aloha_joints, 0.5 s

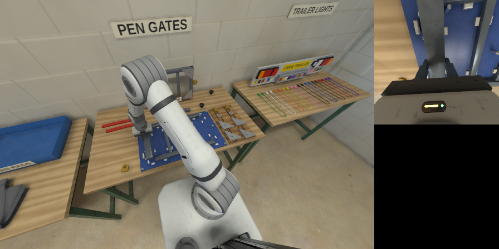R joints -28 41 108 1 30 27, 512 241 71, 0 0 -100, 0 -100 0, 40. Torso joints 598. Base. Camera -3 126 776, 60 -20 -78, -31 -95 0
[-0.488, 0.724, 1.890, 0.010, 0.529, 0.476, 0.36, 0.598, 0.000, 0.000, 0.000]

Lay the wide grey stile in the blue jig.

[-0.485, 0.735, 1.893, 0.004, 0.514, 0.478, 0.00, 0.599, 0.000, 0.000, 0.000]
